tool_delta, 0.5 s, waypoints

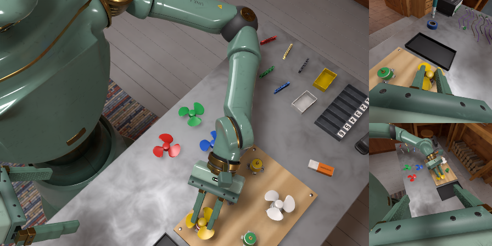R -217 627 179, 69 67 28, 55 -23 -80, 110. L 33 863 199, -31 61 -73, -92 0 39, 27. Camera 935, -1 89 45, 100 1 0

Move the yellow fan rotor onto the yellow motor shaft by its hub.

R500500500 L498501501500500500473
